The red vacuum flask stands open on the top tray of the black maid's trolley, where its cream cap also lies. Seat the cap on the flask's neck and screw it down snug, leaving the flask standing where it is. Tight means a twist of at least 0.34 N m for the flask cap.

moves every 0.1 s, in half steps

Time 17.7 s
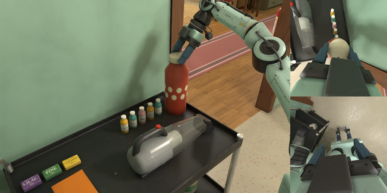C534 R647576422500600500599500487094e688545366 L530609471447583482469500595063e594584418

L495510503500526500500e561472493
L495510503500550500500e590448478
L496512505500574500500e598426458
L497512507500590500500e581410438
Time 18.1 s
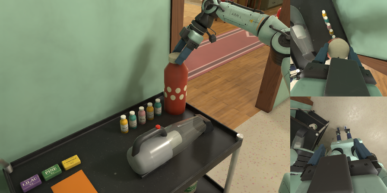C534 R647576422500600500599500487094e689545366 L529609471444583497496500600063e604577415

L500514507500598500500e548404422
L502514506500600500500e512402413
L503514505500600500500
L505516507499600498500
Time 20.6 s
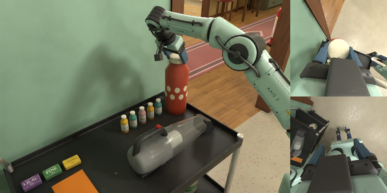C534 R647576422500600500599500487094e689545366 L532610472537582544576500435063e565570396

L497500495497502502531
L498500497
hold
hold
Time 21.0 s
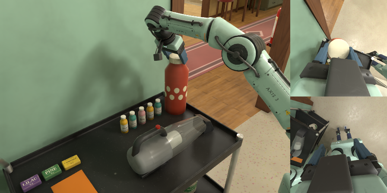C534 R647576422500600500599500487094e688545366 L532610472536583543576500435063e565570396

hold
hold
hold
hold
L499498498
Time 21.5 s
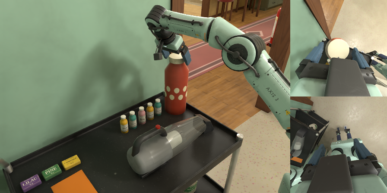C534 R647576422500600500599500487094e688545366 L532609472536583542576500435094e565570396

L492480489
L486458473
L487436448
L498424428
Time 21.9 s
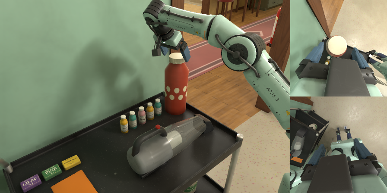C534 R646576422500600500599500487094e689545366 L530603467536583542576500435094e564569394

L518434414e534424434
L536450409e548412415
L546468413
L545478422
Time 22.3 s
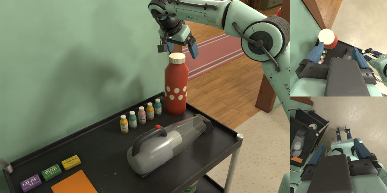C534 R647576422500600500599500487094e688545366 L535595453536583543576501435094e570556382

L531488446
L516494471
hold
hold
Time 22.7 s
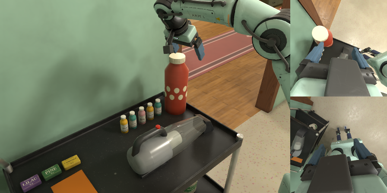C534 R647576422500600500599500487094e688545366 L538593448536583543576500435094e572551373

hold
hold
hold
hold
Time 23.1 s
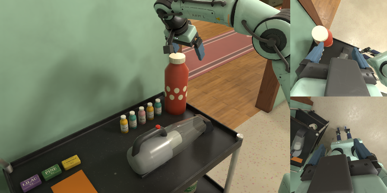C534 R647576422500600500599500487094e688545366 L538593448536583542576500435094e572551373

hold
hold
hold
hold
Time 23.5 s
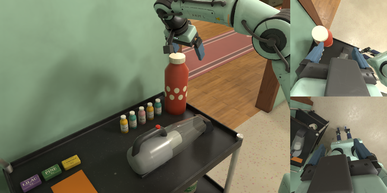C534 R647576422500600500599500487094e688545366 L538593448536583542576500435094e572551373

done
